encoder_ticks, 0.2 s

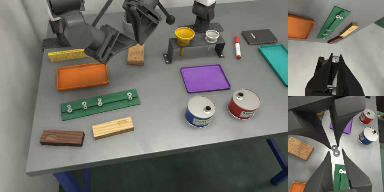R joints 17 5 105 52 43 87, 340 -52 187, -2 76 -65, 89 31 34, 26. L joints 54 -2 107 26 95 -18, 329 -23 175, 51 -56 -65, 85 44 29, 15. Camera 899 -115 619, -62 11 -78, 17 99 1
2242,2110,3245,2639,2532,3035,26,2663,2023,3264,2342,3127,1841,15

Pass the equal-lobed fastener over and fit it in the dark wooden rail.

2242,2109,3247,2639,2532,3035,24,2663,2023,3264,2342,3127,1841,15
